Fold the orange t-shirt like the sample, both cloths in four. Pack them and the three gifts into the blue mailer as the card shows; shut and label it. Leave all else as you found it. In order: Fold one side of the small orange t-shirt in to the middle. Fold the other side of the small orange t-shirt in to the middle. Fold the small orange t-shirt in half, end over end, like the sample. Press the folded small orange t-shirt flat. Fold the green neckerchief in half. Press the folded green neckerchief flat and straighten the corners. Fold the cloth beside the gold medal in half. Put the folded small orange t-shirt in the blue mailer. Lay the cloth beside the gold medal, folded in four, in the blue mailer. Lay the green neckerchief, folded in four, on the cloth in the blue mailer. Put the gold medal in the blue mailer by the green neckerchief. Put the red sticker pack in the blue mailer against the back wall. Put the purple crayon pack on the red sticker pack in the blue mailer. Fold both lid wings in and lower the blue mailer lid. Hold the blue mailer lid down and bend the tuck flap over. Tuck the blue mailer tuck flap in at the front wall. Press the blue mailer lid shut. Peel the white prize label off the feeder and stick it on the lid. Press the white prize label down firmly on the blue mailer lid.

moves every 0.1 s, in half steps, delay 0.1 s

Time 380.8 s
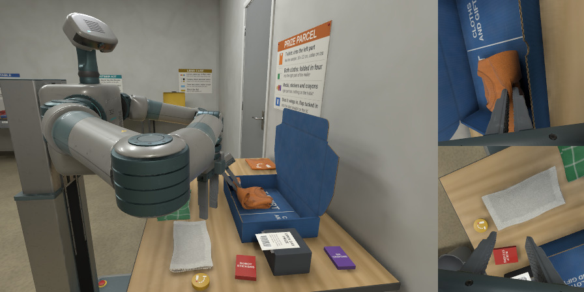C515 R492599411500600500538500593058e475535328 L522625503558581508420558488009e469554580

L520522504
L523516505
L523512505
L525510505
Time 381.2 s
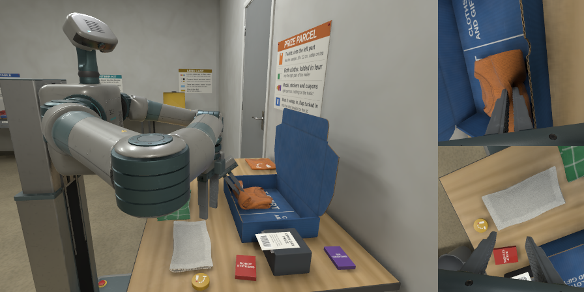C515 R492599411500600500538500593058e475535328 L526629504558581508420558488009e469556579

L526508504
L528506504
L526504504
L518502505
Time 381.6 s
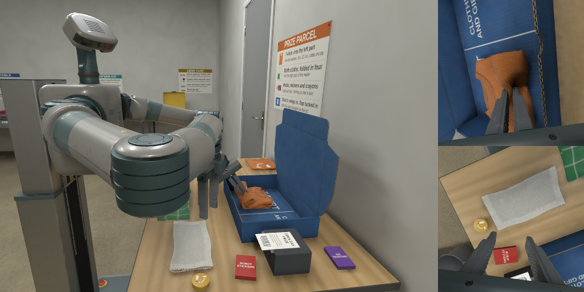C515 R492599411500600500538500593058e475535328 L530630504558581508420558488009e469556578

hold
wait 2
L499498503
hold
hold
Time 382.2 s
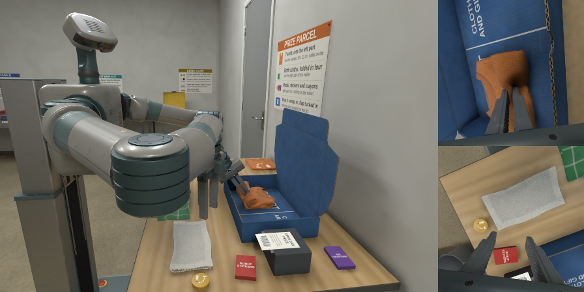C515 R492599411500600500538500593058e475535328 L532630504558581508420558488009e469556578

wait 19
L492492500501500497500
L483486499
L476480497501500496500e503490501
L474476498501500496500
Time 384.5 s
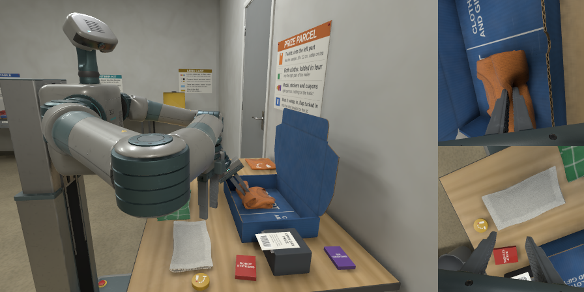C515 R492599411500600500538500593058e475535328 L530629504559580508420559489009e469556579

L472474498501500496500
L472470496501500496500
L472468496500500494500
L472464496501500491500
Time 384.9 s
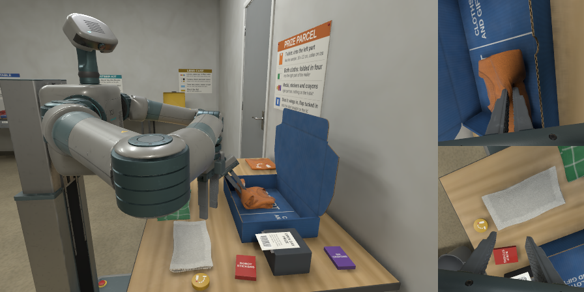C515 R492599411500600500538500593058e475535328 L525624503562578509422562489009e469554579

L472462496503498489500
L472462496502500487500
L472464496502500487500
L470468497502500487500
